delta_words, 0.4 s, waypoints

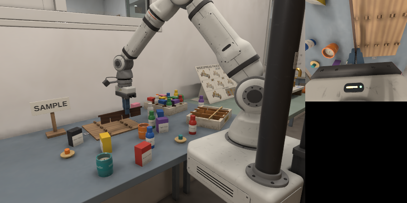R -131 271 865, 0 100 -1, -61 0 79, 4. Base. Camera 368, -1 25 97, 100 3 0

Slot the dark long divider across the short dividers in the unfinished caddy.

R right 79 up 42 away 28 ccw 4 close 4 B500500500
